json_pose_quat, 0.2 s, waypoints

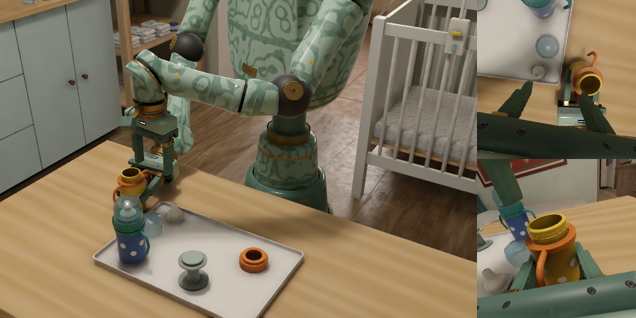R 538 76 44, 86 47 -20, 48 -88 0, 53. L 503 128 139, 1 0 -100, 31 -95 1, 75. Base. Camera 979 1089 763, -51 -70 -50, -81 59 1
{"right": {"position": [0.538, 0.076, 0.044], "rotation": [0.157, -0.749, -0.194, -0.613], "gripper": 0.053}, "left": {"position": [0.503, 0.128, 0.139], "rotation": [0.003, 0.987, 0.158, 0.007], "gripper": 0.075}, "base": [0.000, 0.000, 0.000]}

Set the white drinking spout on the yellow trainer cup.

{"right": {"rotation": [0.161, -0.751, -0.195, -0.610], "gripper": 0.043}, "left": {"position": [0.481, 0.165, 0.087], "rotation": [0.001, 0.987, 0.158, 0.002]}, "base": [0.000, 0.000, -0.001]}
